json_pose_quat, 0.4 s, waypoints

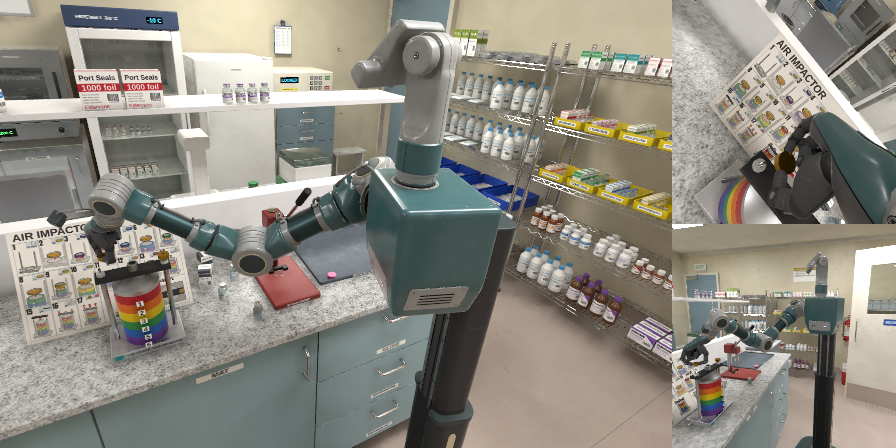R 700 -284 262, -1 1 -100, 64 -77 -1, 13, tips 17 27 106, 18 65 108, 6 44 66, -10 41 60, -21 40 54. Base. Camera 302 597 789, -17 -88 -45, -99 16 5
{"arm": {"position": [0.700, -0.284, 0.262], "rotation": [0.004, -0.941, -0.339, 0.004], "gripper": 0.013, "thumb": [0.017, 0.027, 0.106], "index": [0.018, 0.065, 0.108], "middle": [0.006, 0.044, 0.066], "ring": [-0.010, 0.041, 0.060], "little": [-0.021, 0.040, 0.054]}, "base": [0.000, 0.000, 0.000]}

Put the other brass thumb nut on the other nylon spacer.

{"arm": {"position": [0.701, -0.284, 0.259], "rotation": [0.006, -0.943, -0.334, 0.005], "gripper": 0.010, "thumb": [0.017, 0.028, 0.105], "index": [0.019, 0.062, 0.106], "middle": [0.006, 0.044, 0.067], "ring": [-0.010, 0.041, 0.059]}, "base": [-0.001, 0.000, -0.001]}
